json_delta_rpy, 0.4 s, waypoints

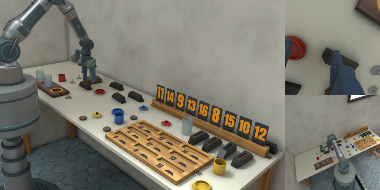R 540 119 91, -3 10 -99, -30 95 10, 74. Base. Camera -262 -1631 740, 55 75 -37, 81 -58 3

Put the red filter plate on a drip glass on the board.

{"arm": {"position": {"x": 50.7, "y": -56.3, "z": -30.0}, "rotation": {"roll": 1.3, "pitch": 0.3, "yaw": 5.7}}, "base": {"forward": -0.1, "left": 0.4, "turn_left": 0.0}}
